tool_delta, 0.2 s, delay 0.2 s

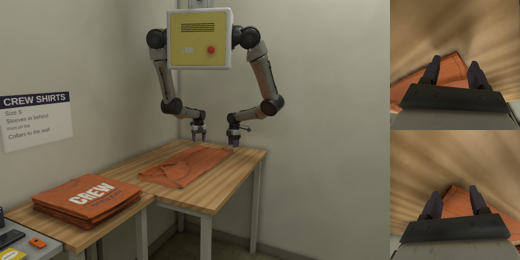R 255 466 1709, 0 100 0, 30 0 -95, 58. L 29 467 1832, 0 100 0, 95 0 30, 58. Base. Camera 1302, 0 21 98, 100 -1 0

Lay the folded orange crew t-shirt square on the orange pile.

R496497519 L500499518 B500500500
